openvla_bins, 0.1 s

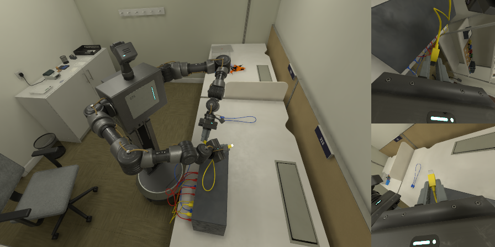R 219 132 937, 72 -4 70, 36 87 -33, 15. L 110 96 1031, -24 97 3, -77 -17 -61, 15. Base. Camera 1127, -9 -70 -71

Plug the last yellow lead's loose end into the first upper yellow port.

128 128 128 128 128 128 0 129 121 144 124 117 135 0 128 128 128
